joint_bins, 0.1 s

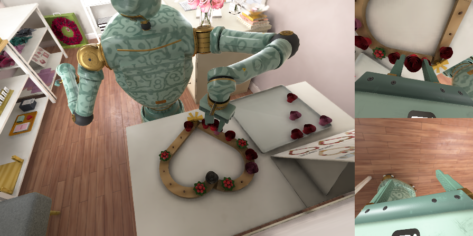R joints 38 27 141 126 89 139 30, -88 -485 698, -18 -6 -98, -93 -32 19, 110. L joints 121 45 -96 117 135 -109 56, 477 181 884, -1 1 -100, -76 -65 0, 45. Torso joints 166. Base. Camera 833 1 1398, -63 8 -77, 20 98 -6

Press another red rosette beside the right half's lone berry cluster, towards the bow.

128 128 128 128 128 128 128 255 128 113 128 121 128 131 134 79 128 128 128 128
